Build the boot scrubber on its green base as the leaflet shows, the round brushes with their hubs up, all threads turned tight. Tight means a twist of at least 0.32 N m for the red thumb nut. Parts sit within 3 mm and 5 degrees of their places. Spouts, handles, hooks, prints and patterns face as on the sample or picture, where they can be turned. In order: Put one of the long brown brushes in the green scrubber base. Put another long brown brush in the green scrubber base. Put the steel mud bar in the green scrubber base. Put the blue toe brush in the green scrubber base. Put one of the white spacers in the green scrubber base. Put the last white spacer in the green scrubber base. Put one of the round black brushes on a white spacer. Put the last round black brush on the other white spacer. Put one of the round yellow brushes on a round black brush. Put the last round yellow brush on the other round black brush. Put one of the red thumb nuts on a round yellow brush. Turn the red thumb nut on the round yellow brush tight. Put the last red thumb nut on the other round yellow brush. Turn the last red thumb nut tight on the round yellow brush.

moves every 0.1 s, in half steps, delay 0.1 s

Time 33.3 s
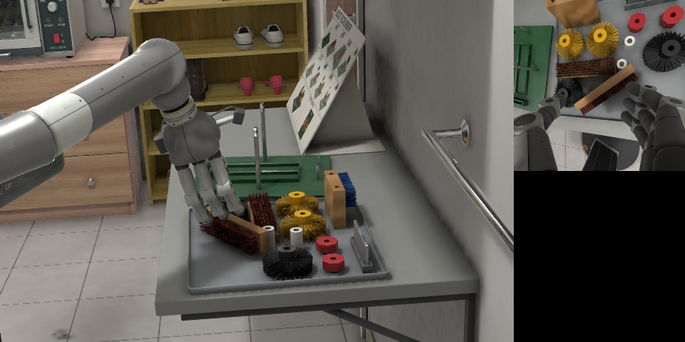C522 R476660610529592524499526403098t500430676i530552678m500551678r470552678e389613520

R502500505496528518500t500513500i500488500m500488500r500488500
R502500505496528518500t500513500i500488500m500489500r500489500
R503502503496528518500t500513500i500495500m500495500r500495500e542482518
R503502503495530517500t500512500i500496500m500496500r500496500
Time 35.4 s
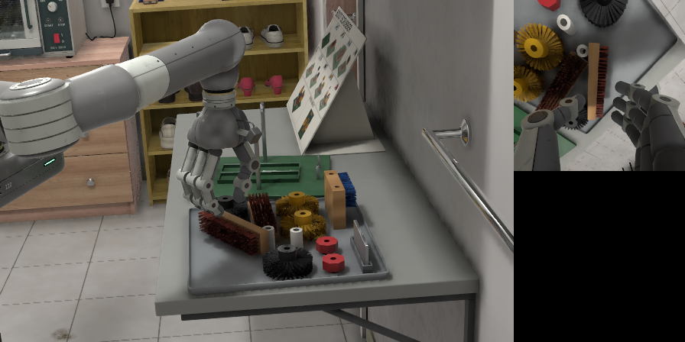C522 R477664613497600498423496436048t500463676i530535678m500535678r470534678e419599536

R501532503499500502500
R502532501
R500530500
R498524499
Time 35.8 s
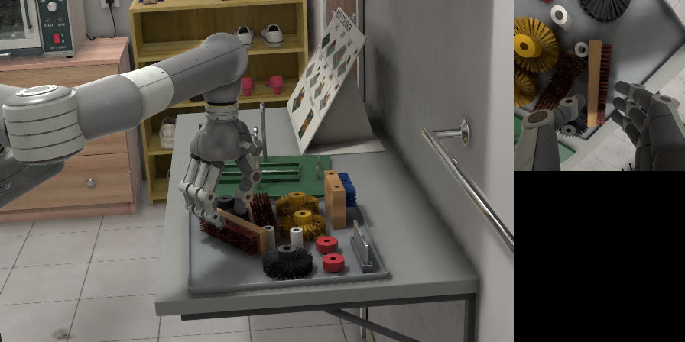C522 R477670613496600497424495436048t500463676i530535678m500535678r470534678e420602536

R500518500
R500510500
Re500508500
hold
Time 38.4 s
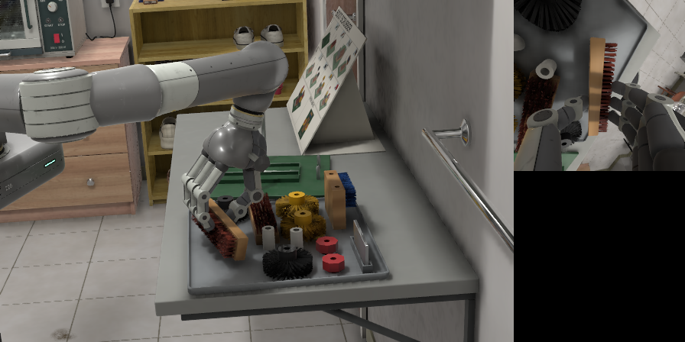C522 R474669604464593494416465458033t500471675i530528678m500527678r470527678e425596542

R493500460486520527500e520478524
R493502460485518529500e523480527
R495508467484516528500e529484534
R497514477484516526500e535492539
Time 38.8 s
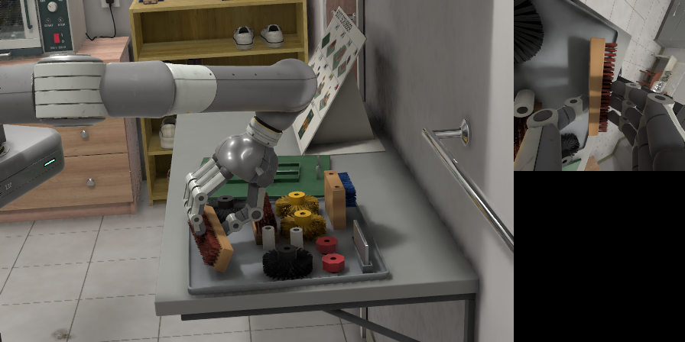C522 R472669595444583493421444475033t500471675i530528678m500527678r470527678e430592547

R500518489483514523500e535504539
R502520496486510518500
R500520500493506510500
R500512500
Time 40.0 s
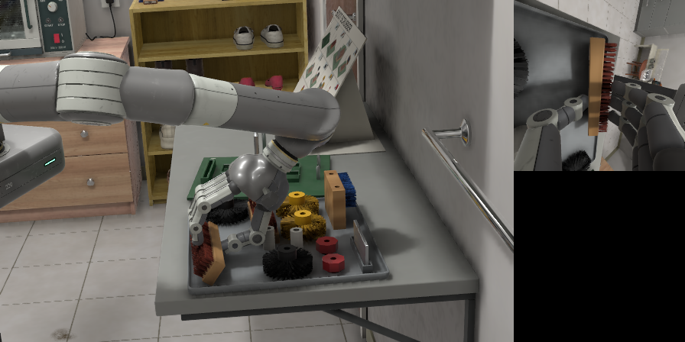C522 R472674592435576492425435490033t500471675i530528677m500528678r470527678e434594551

R506488501508492471500t500497500i500503500m500503500r500503500
R503484499512484477500t500497500i500504500m500504500r500504500
R500480500514478482500t500488500i500511500m500511500r500511500e463502469
R500478500516474483500t500489500r500510500
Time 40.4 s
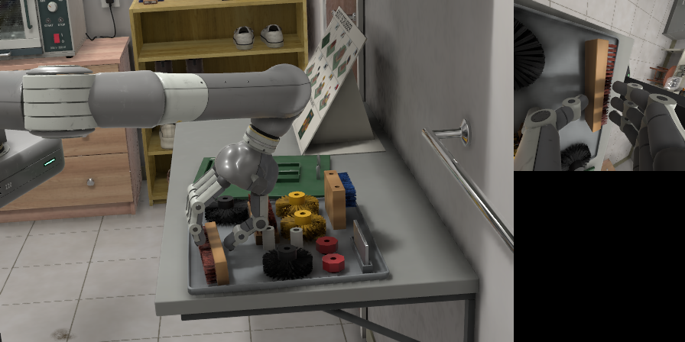C522 R474672592455589494413455482040t500468675i530531678m500531678r470531678e425595541

R500480496514472482500
R497482492512472481500
R499486488512470481500
R498488484512470481500r500501500
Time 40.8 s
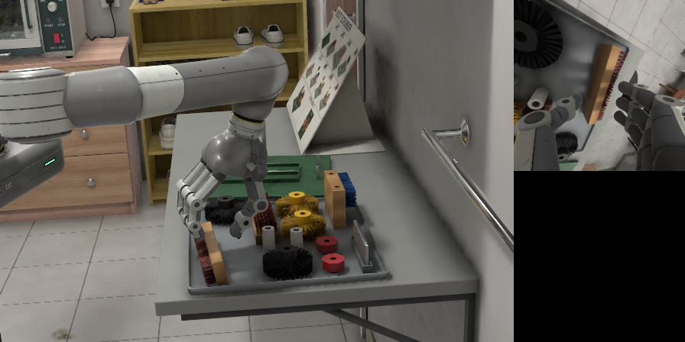C522 R474668591469595496414470459059t500458675i530541678m500540678r470540678e417594535

R497490481511470481500
R496492479509470480500e450512469
R496494479506470481500
R499494478506470481500
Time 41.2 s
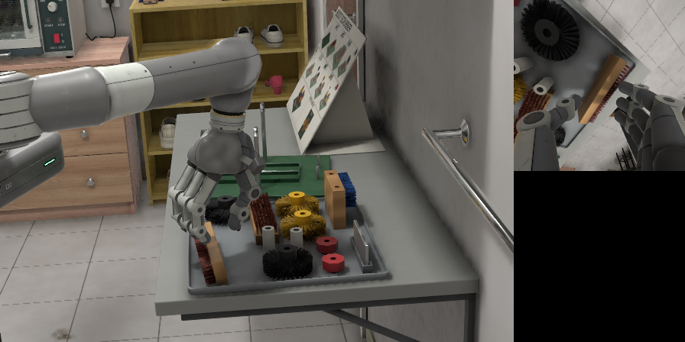C522 R474665587485599498423487438060t500457675i530541678m500541678r470541678e406595528

R498494480504470480500
R498494480504472482500
R498496484502480486500
R498498490501486492500
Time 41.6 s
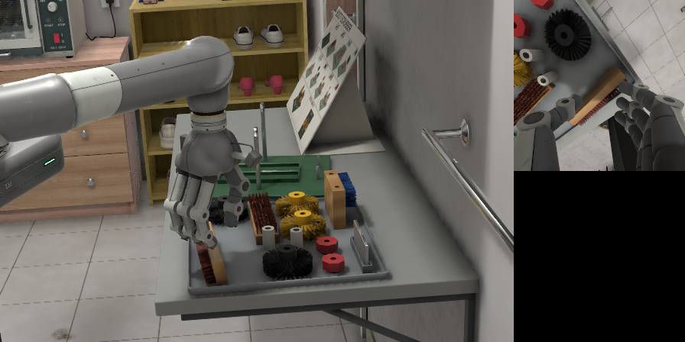C522 R474664583500600500439500421060t500457675i530541678m500541678r470541678e395596523

R500498496500478496500
R501498498498464499500e497492501
R500500500497452501500
R499500502498440499500
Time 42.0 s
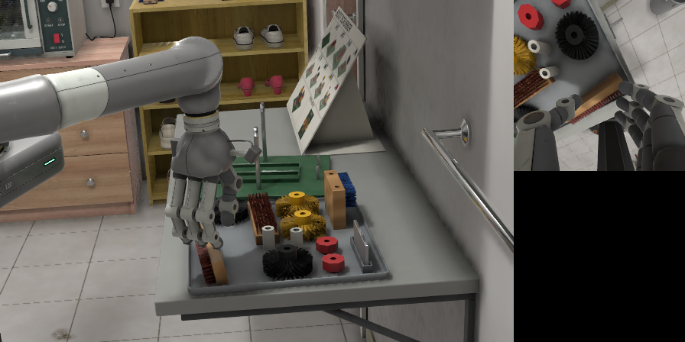C522 R474664581504600500455502411060t500457675i530541678m500541678r470541678e392595522

R499500502498428499500e498478504
R498500499497422501500
R501500498496418500500e498480504
R500500500496418498500
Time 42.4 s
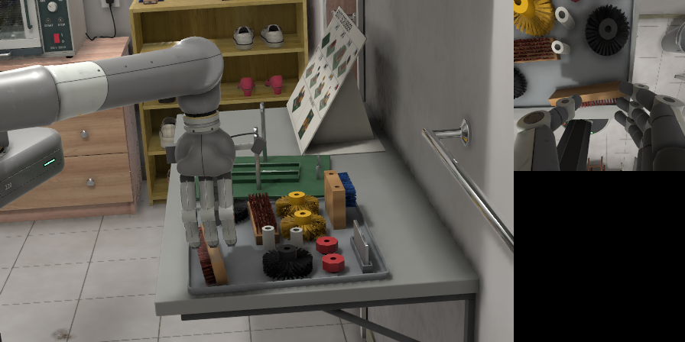C522 R474664581503600500506500400060t500457675i530541678m500541678r470541678e392590523

R500500500498418499500
R500498500497418501500e498480504
R500498500496418500500
R500500500496418498500e498480505
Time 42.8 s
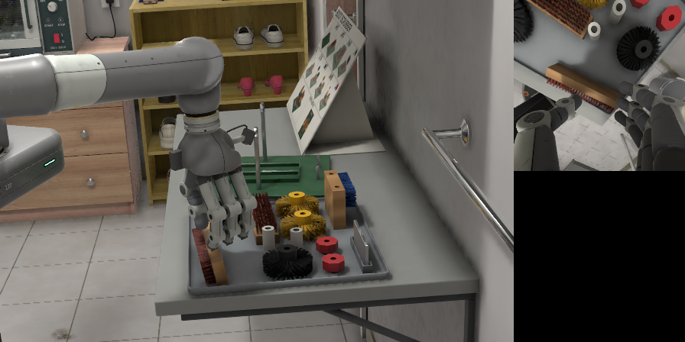C522 R474664581504600500565498424060t500457675i530541678m500541678r470541678e391586524

R500500500498416499500e497488503
R500500500497418501500
R500500500497432501500
R499500502498446499500e497494501
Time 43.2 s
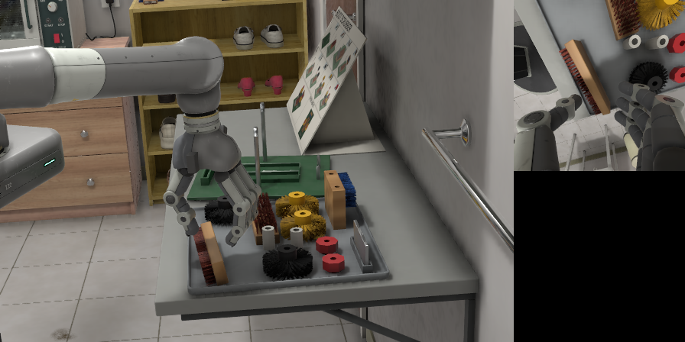C522 R474664581504600500597496477060t500457675i530541678m500541678r470541678e391581525

R500498500498458499500
R499500497498472499500
R500500500500486500500
hold
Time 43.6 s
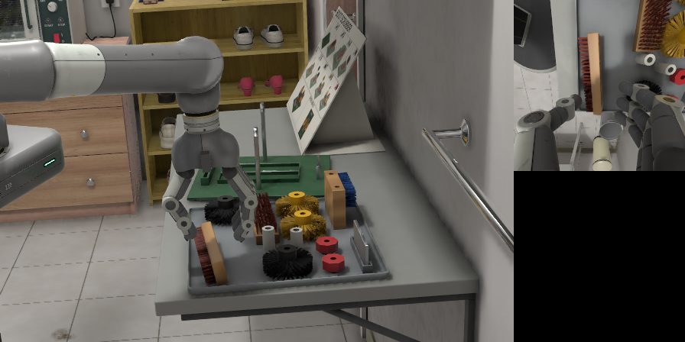C522 R474664581504600500599496511060t500457675i530541678m500541678r470541678e391580526

R500500500500500500500
hold
Rt500504500i500496500m500496500r500496500
R494504504501498494500m500495500r500495500
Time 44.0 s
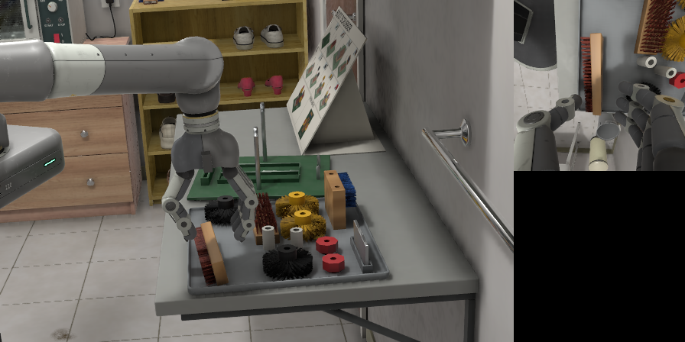C522 R474664581504600500599496513060t500457675i530541678m500541678r470541678e391580526

R485510509502496486500t500505500i500495500r500495500
R479518513504494480500t500501500i500501500m500500501r500499500
R477526514503492479500t500506500i500497500m500497500r500497500
R485530509502494486500t500502500m500498500r500498500e468534484
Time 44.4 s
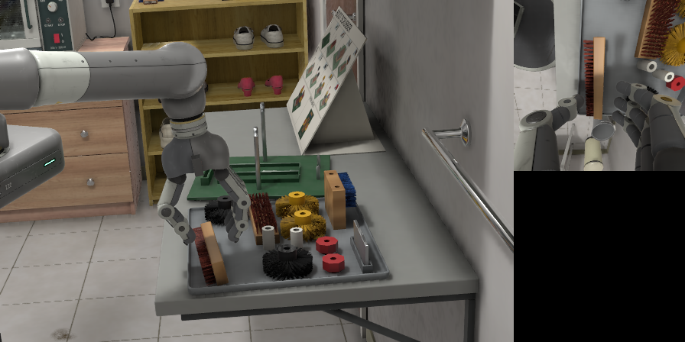C522 R471666583513599502598487515052t500461676i530537678m500537678r470536678e384583523

R494532504t500507499i500496500m500495499r500496500e491528492
R499530502t500500501i500499500m500499500r500499500e502522495
R502522501t500499500e505512498
R500512500r500501500
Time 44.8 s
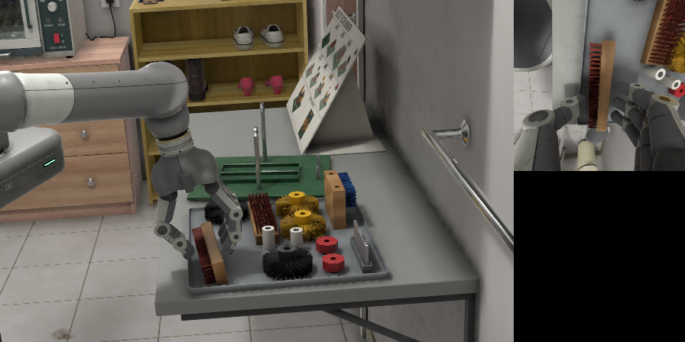C522 R469673584520598503596480518045t500465675i530534678m500534678r470534678e380589521

Rt500499500
hold
hold
Rt500508500i500492500m500491500r500492500
Rt500512500i500489500m500488500r500488500
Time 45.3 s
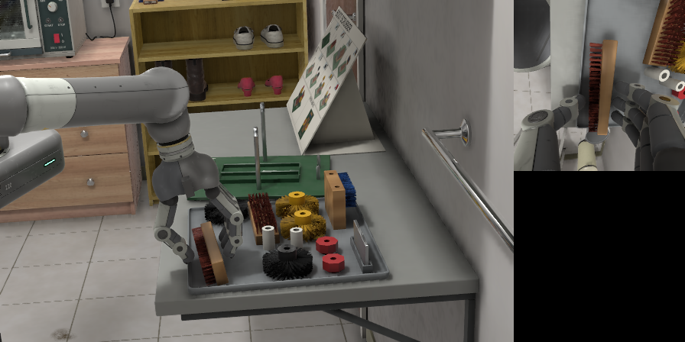C522 R469674584519598503596480518047t500463676i530534678m500534678r470534678e381589521

Rt500511500i500489500
Rt500502499i500501500m500500499r500500499
Rt500509496i500499498m500497497r500498498
Rt500516493i500495497m500493496r500494497
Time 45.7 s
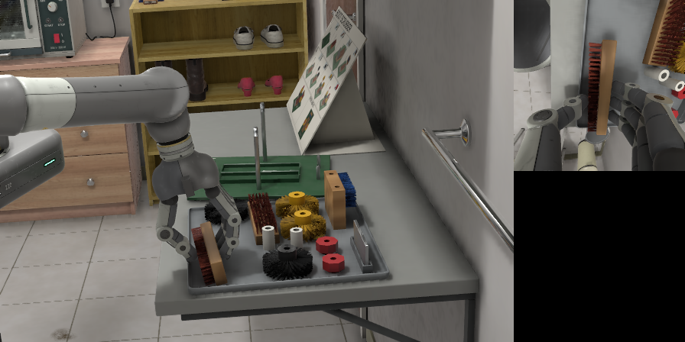C522 R469674584519598503596480518035t500469676i530528678m500528678r470528678e381589521

Rt500517494i500492498m500491498r500492498
Rt500517495i500490498m500489498r500490498
R500496500501500503500
R501490498500502504500m500489497
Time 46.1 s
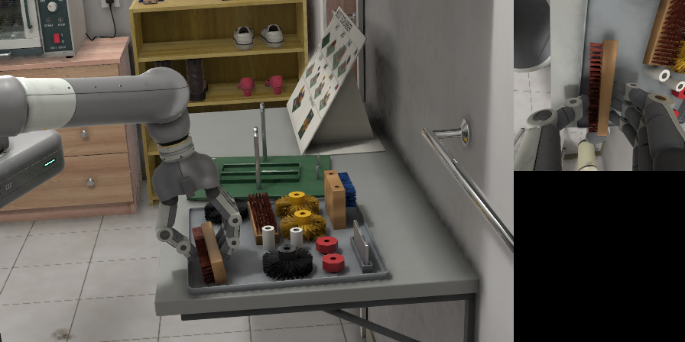C522 R469674584519598503596481518033t500471675i530528677m500527678r470527678e381589521

R503488497499502513500
R504492500498502525500
R508494501498504534500
R508492501497504538500e579474534
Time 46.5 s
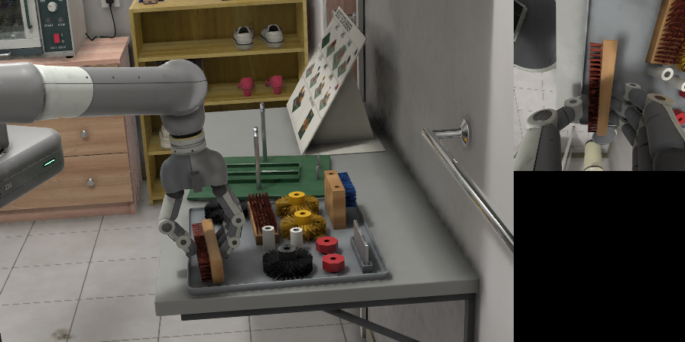C522 R470673584505600502599494516033t500471675i530527678m500527678r470527678e387585523

R506492501495504537500
R504496502495504537500
R506498501497502536500
R506500501497502536500
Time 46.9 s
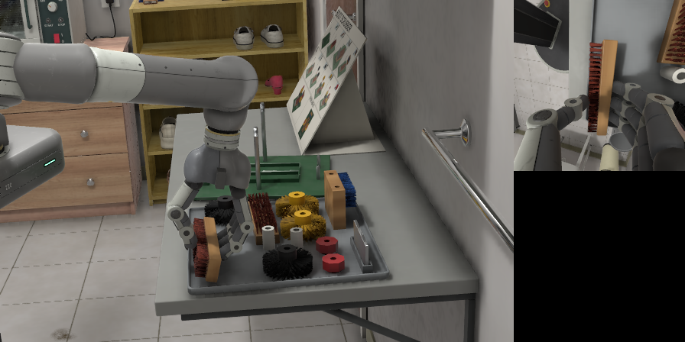C522 R470671584477597500596523513033t500471675i530527678m500527678r470527678e404580532

R506502501495504537500e572496549
R505506502493504536500
R506508501493502536500
R504508500494502534500
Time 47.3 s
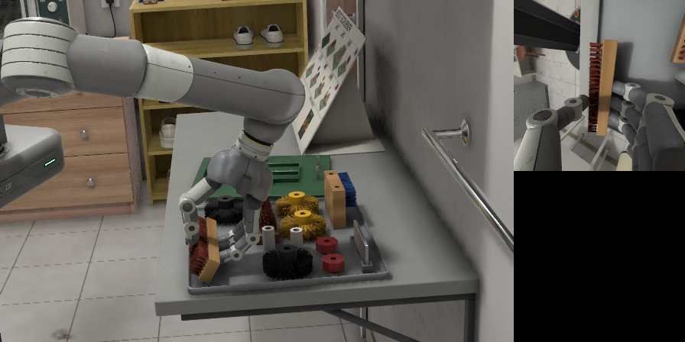C522 R471672584451587497586550509033t500471675i530527678m500527678r470527678e420579543

R504508500494502534500
R504508500495502533500e557522555
R504508502495502522500
R500508500498500510500
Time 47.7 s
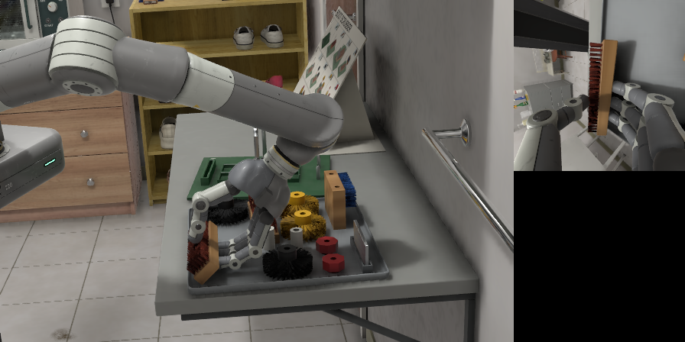C522 R472674584430572496572570505033t500471675i530527678m500527678r470527678e434582556

R498504499498498504500
R500502500
hold
hold
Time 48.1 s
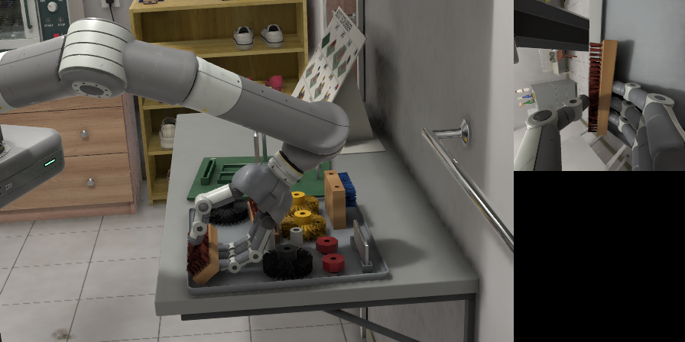C522 R472674584428569494569572505033t500471675i530527678m500527678r470527678e437584559

hold
R500500500t500509498i500495499m500495499r500495499
Rt500501500i500499500m500499500r500499500
Rt500499500i500502500m500502500r500501500
Rt500498500i500503500m500503500r500503500
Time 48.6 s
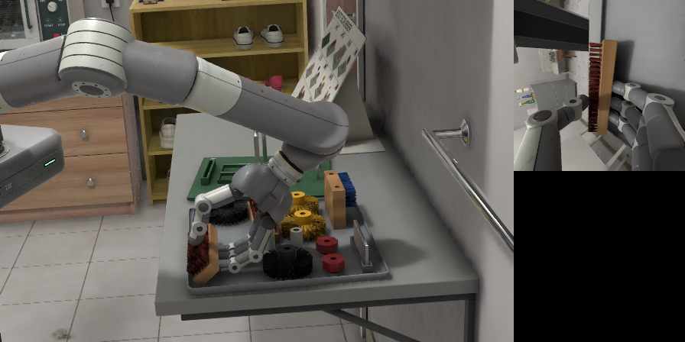C522 R472675584428570494569572505034t500470676i530528678m500527678r470527678e437584559

Rt500497500i500504500m500504500r500504500
Rt500492500i500507500m500508500r500508500
Rt500493500
hold
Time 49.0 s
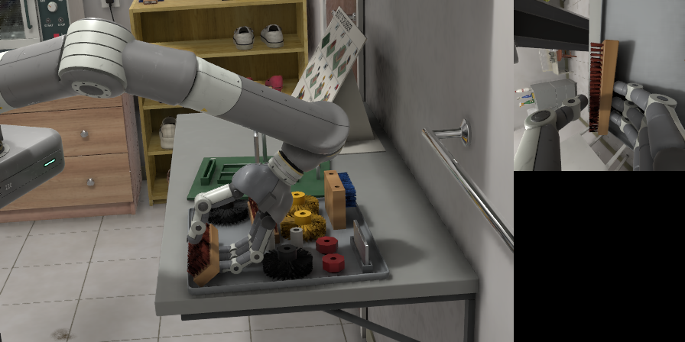C522 R472674584428570494569572505043t500466676i530532678m500532678r470532678e437584559

Ri500502500
hold
R498498499t500499500
R496496500
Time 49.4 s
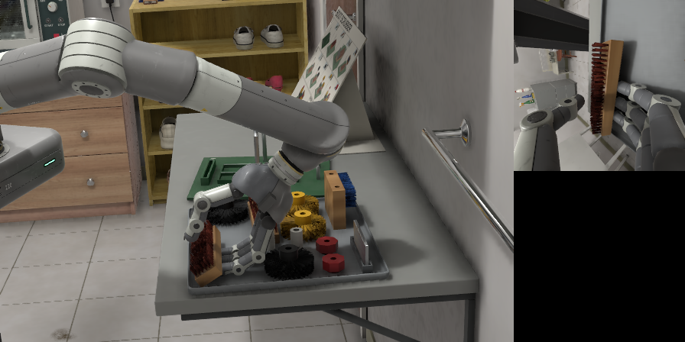C522 R472674584428570494569572505052t500461676i530537678m500537678r470537678e437584559

R494494499
R494494499
hold
hold
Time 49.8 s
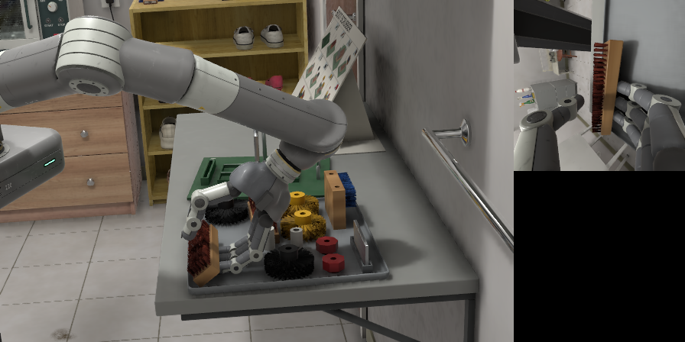C522 R471673584428570494569572505053t500461676i530537678m500537678r470537678e436583558

hold
R503500499502502490500
R506502501502502481500
R507502499502500475500
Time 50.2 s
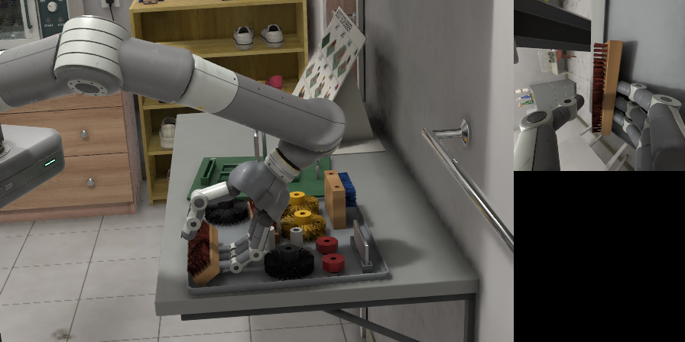C522 R471674584431572495572570505053t500461676i530537678m500537678r470537678e435582556

R510504502503500473500
R510504502504500471500e458500456
R509502500504500471500e456504455
R506494501501502472500
